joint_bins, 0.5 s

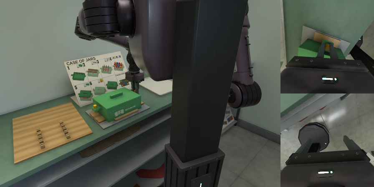R joints -32 -3 6 117 -8 -85 1, 285 -246 804, 0 0 -100, 0 -100 0, 110. L joints 82 10 -110 77 -67 -3 -77, 478 21 886, 0 0 -100, -82 -58 0, 17. Torso joints 830. Base. Camera -485 300 1349, 86 -28 -43, -32 -95 -4

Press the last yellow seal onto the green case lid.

128 128 128 128 128 128 128 255 131 129 130 132 125 129 130 66 128 128 128 128
